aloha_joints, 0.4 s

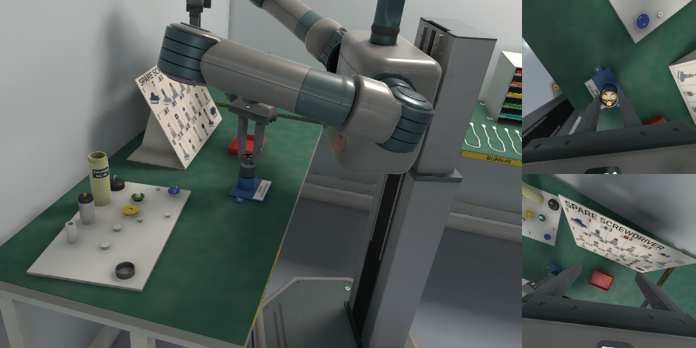R joints 117 60 -90 110 -69 107 -127, 507 -362 326, 0 0 -100, 0 -100 0, 128. L joints 104 0 -101 126 -85 73 -6, 340 -80 110, 0 0 -100, 77 -64 0, 39. Torso joints 612. Camera 440 1066 701, -10 -87 -49, -99 7 8
[1.816, 0.004, -1.761, 2.197, -1.483, 1.278, -0.104, 0.31, 2.036, 1.048, -1.564, 1.912, -1.205, 1.873, -2.220, 1.00, 0.612]

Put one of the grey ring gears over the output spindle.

[1.810, -0.001, -1.768, 2.197, -1.494, 1.275, -0.098, 0.28, 2.036, 1.048, -1.564, 1.911, -1.205, 1.873, -2.220, 1.00, 0.612]
